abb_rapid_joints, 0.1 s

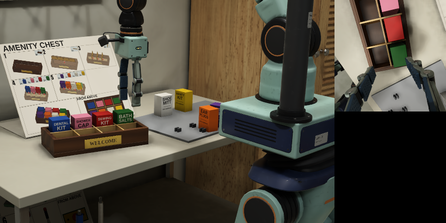R joints 1 32 18 105 -13 44 -55, 503 109 993, 2 1 -100, 98 -20 1, 70. Torso joints 436. Base. Camera -745 1118 1389, 71 -66 -26, -68 -74 2
MoveAbsJ [1.1,31.9,17.7,105.4,-13.1,43.6,-54.9], vmax, fine, tool0;
g_MoveTo 69.6;
Set_torso [435.6];
Set_base [0.0,0.0,0.0];

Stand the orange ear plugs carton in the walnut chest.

MoveAbsJ [7.1,28.6,17.8,111.4,-13.0,41.1,-61.0], vmax, fine, tool0;
